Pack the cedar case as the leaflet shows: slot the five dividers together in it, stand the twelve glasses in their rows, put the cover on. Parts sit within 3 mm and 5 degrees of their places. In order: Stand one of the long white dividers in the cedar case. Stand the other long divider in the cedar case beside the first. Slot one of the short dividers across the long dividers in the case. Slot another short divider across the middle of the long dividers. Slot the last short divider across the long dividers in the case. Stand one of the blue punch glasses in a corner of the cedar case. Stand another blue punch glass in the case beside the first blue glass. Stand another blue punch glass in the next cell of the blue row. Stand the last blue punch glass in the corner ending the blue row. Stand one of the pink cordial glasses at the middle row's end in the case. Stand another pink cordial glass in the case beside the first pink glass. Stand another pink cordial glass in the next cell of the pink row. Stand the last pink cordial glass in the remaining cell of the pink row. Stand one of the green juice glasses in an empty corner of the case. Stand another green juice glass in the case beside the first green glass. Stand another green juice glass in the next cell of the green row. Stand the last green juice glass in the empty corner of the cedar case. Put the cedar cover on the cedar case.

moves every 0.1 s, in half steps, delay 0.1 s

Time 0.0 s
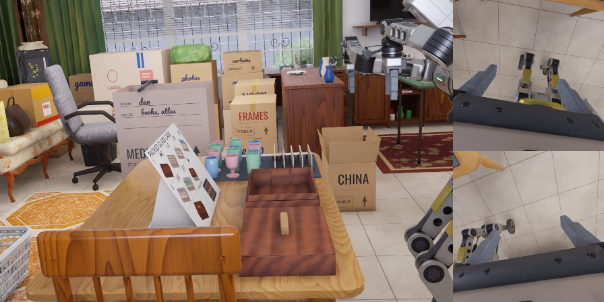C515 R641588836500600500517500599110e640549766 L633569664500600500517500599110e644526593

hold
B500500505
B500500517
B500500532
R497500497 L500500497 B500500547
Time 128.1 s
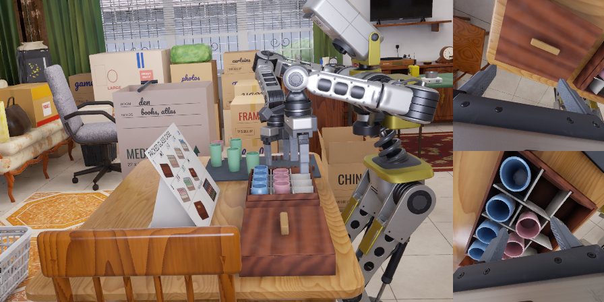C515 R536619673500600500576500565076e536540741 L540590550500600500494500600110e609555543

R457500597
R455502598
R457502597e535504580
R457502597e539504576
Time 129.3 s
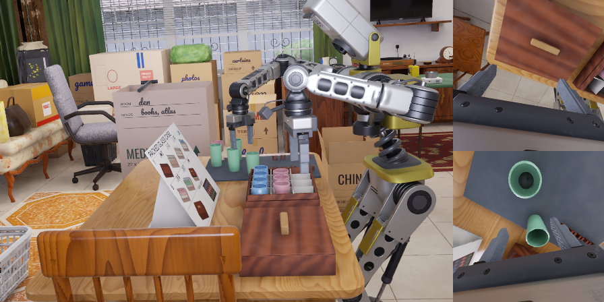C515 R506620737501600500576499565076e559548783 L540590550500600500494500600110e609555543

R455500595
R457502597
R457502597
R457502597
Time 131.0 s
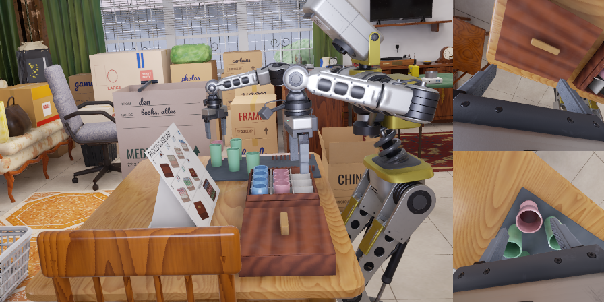C515 R482623789500600500576499565076e552557779 L540590550500600500494500600110e609555543

R500544503
R499538501
R500526500
R500514500
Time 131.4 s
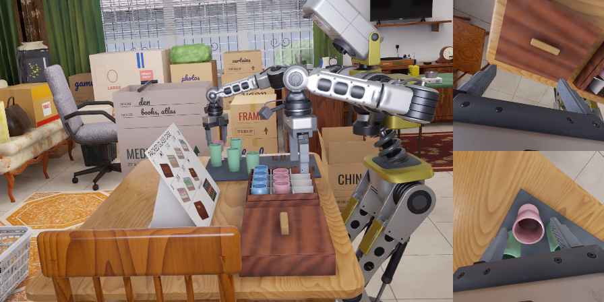C515 R482631790500600500577500564076e551560778 L540590550500600500494500600110e609554543

hold
R500500500
R500498500500500500468
hold
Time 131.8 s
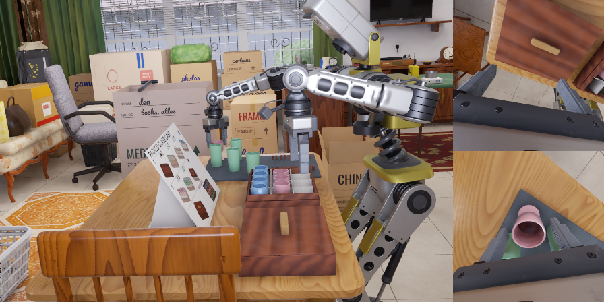C515 R482633790500600500577500564075e551561778 L540590550500600500494500600110e609554543

R500500500
hold
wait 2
R500482500
R500458500
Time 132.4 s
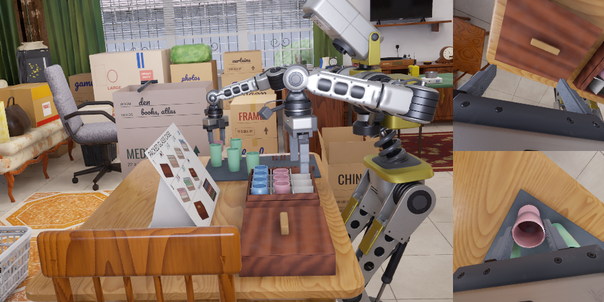C515 R482632790500600500577500564052e551560778 L540590550500600500494500600110e609554543

R500430500
R502410496
R509406483
R519416465
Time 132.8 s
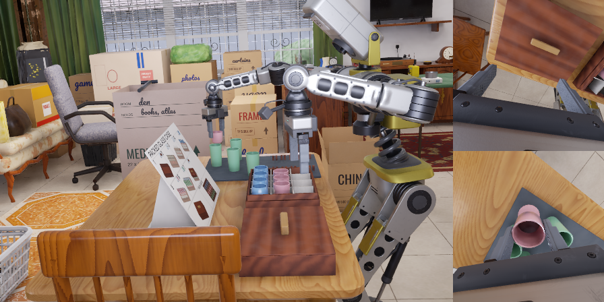C515 R482616789500600500577500564052e554552780 L540590550500600500494500600110e609554543

R534446440
R544478419e540478528
R550494408
R550498405
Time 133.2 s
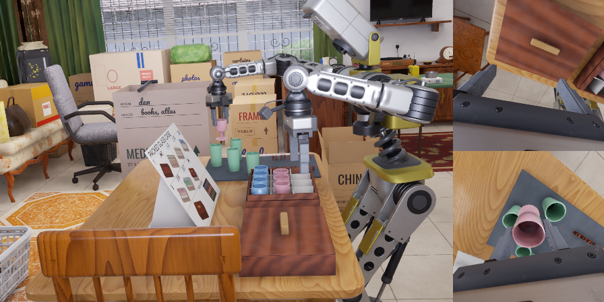C515 R490606775499600500577500564052e563547786 L540590550500600500494500600110e609555543

R549500406
R549502406
R552500406
R550500405e497484494
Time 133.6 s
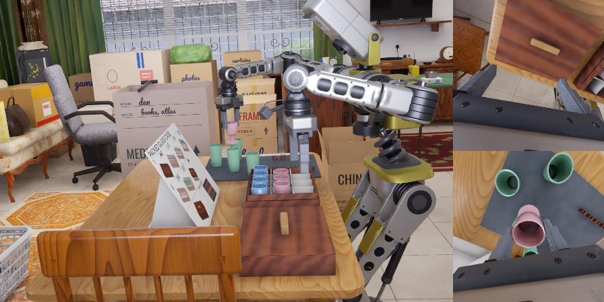C515 R501606754499600500577500564052e566547788 L540590550500600500494500600110e609555543

R549500406
R549500406
R550500405
R550500405
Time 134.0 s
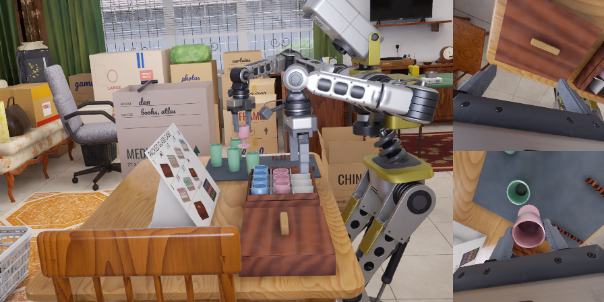C515 R513606734499600500577500564052e562543785 L540590550500600500494500600110e609555543

R550500408
R550500408e463474455
R549500406
R550500408
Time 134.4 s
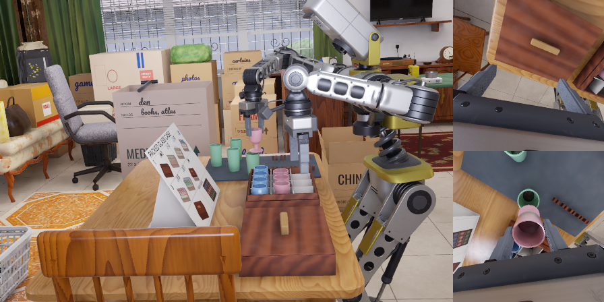C515 R524606713500600500577500564052e554538776 L540590550500600500494500600110e609554543

R549500409
R549498409e461474427
R549500412
R543500420
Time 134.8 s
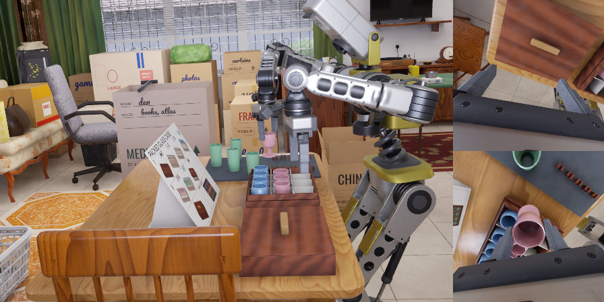C515 R535606693500600500577500564052e545533760 L540590550500600500494500600110e609555543

R530510444
R515516469
R507512487
hold
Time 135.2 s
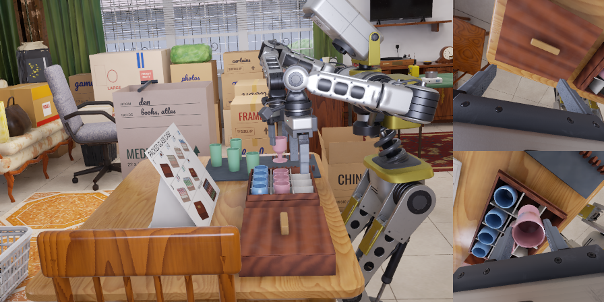C515 R541608682500600500577500564052e542533752 L540590550500600500494500600110e609555543

hold
hold
R499520501
R499544501
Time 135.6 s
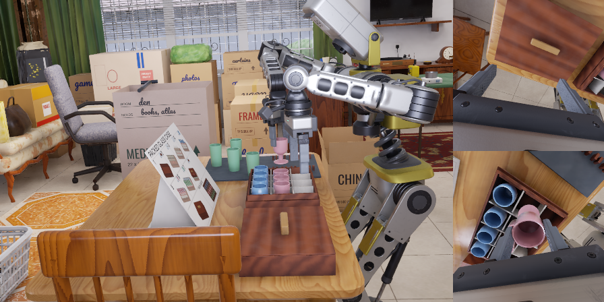C515 R541610682500600500577500564052e541534751 L540590550500600500494500600110e609555543

R499566501e485526484
R499578501
R499572501
R499558501
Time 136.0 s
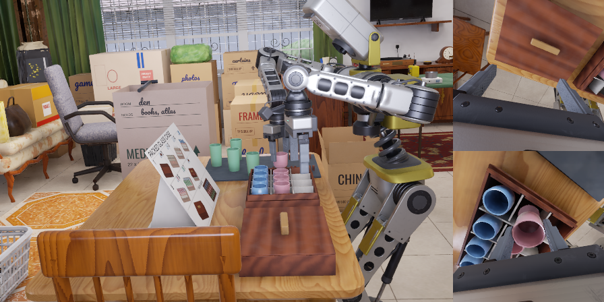C515 R541626683500600500577500564052e538541748 L540590550500600500494500600110e609555543

R499542501
R500528500500498500524
R500514500
hold
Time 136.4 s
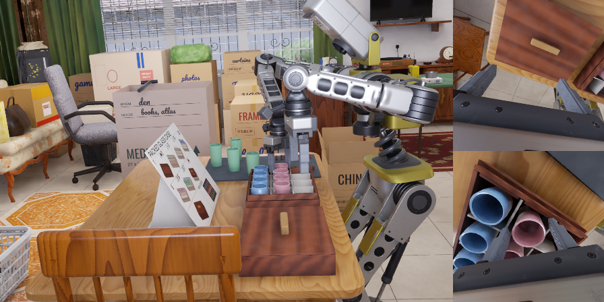C515 R541633683500600500576500565076e536545747 L540590550500600500494500600110e609555543

hold
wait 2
R500482500
R499462501
R496442510
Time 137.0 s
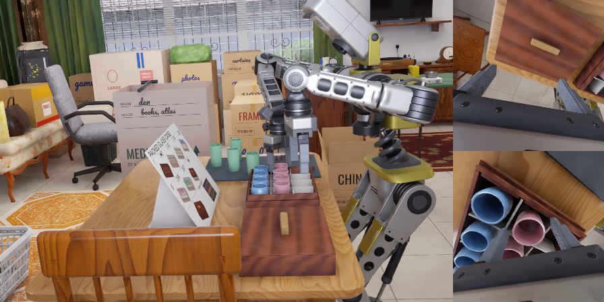C515 R541629683500600500576500565076e537543748 L540590550500600500494500600110e609555543

R488434522e525462535
R475456549e530476554
R461484573
R454500585500502500500
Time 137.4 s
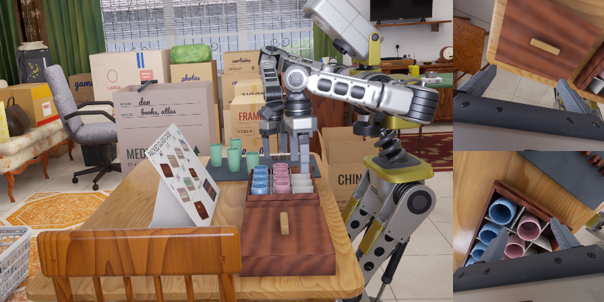C515 R535619693500600499576500565076e543538760 L540590550500600500494500600110e609554543

R453504587
R454506585
R454508585503500500500e537510550
R458506581
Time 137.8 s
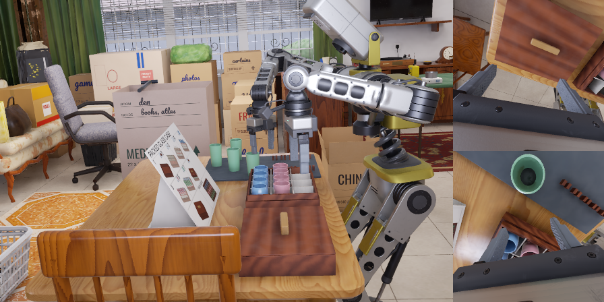C515 R525620712500600500577500564076e552542775 L540590550500600500494500600110e609555543

R463504571
R472504554
R479504536
R490502518
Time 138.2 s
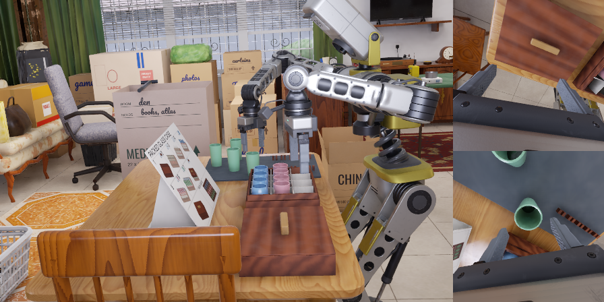C515 R518621724500600500577500564076e557545781 L540590550500600500494500600110e609555543

hold
hold
hold
hold
R500512500
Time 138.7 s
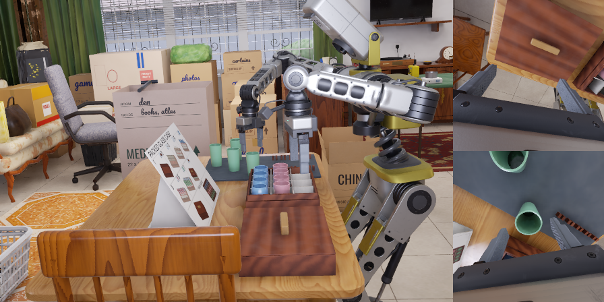C515 R518621725500600501577500564076e557545781 L540590550500600500494500600110e609554543

R500524500
R500536500
R501544499
R501538499e494526503
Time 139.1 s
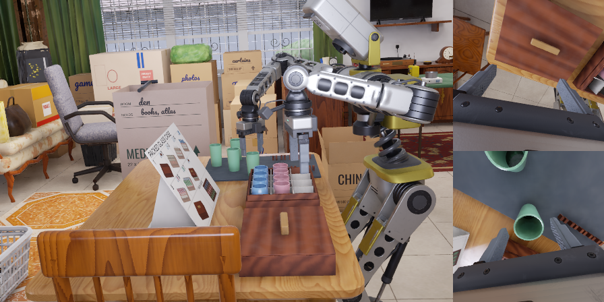C515 R518629725500600501577500564076e555548780 L540590550500600500494500600110e609554543

R500526500e497522503
Re501512504
R500504500
hold
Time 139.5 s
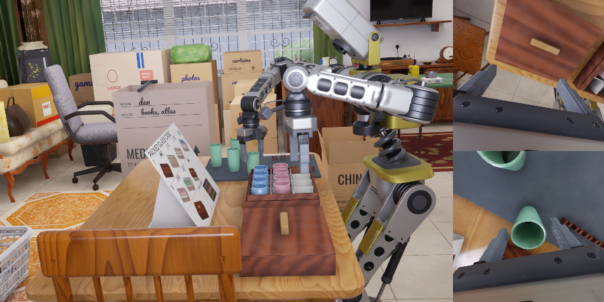C515 R518632725500600501577500564076e555551781 L540590550500600500494500600110e609554543

R500500500499500499468
hold
hold
hold
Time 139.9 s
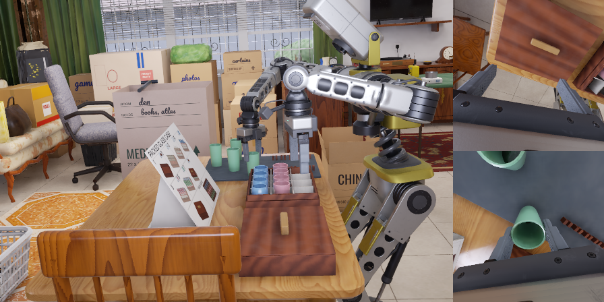C515 R518632725500600500577500564052e555551781 L540590550500600500494500600110e609554543

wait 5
R501502501
hold
hold
R501480501
R501456501
R499428499
